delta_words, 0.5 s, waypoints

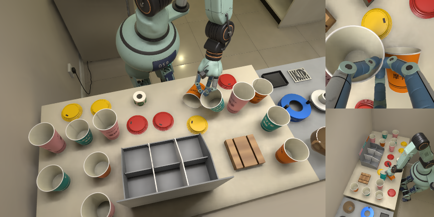R 179 710 470, -7 90 -42, -50 33 80, 0, tips 0 -7 146, 5 4 146, -6 4 145. Base. Camera 823, 0 88 48, 100 0 0

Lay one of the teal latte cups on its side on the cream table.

R left 24 up 11 near 23 tipaway 9 ccw 4 tipright 17t500510495i492491494m507491494 B500500500
